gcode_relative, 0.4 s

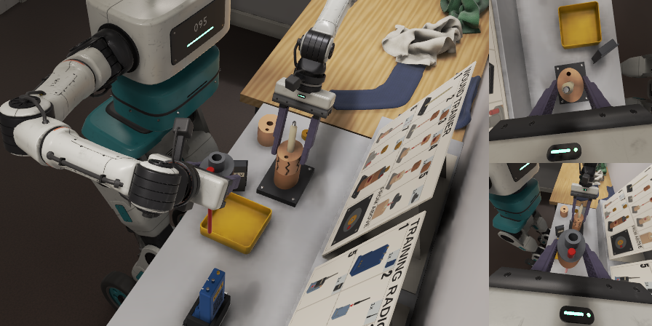R 439 -336 292, -13 76 -64, 99 16 0, 57. L 432 -33 100, 6 -34 -94, -99 -16 0, 60. Base. Camera 855 -932 1071, -36 60 -72, 83 56 5

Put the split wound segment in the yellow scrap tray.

T1 G91 G1 X0.0 Y0.0 Z0.0 A0.0 B0.0 C0.0 S47.1
T2 G91 G1 X0.2 Y-0.1 Z13.9 A0.0 B0.0 C0.0 S46.9
